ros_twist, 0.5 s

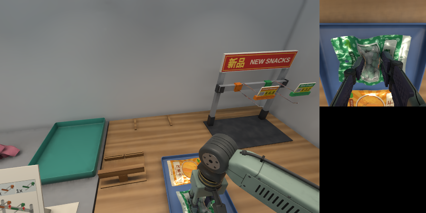R 491 -84 824, 0 2 -100, -27 96 2, 36. Base. Head 9 33. Camera 243 14 1350, 83 12 -55, 15 -99 0

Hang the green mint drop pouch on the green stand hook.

twist: {linear: {x: 0.000, y: -0.001, z: 0.000}, angular: {x: 0.00, y: 0.01, z: 0.00}}
gripper: {position: 0.015}
cmd_vel: {linear: {x: 0.000, y: 0.000}, angular: {z: 0.000}}
head: {pan: 0.00, tilt: 0.00}
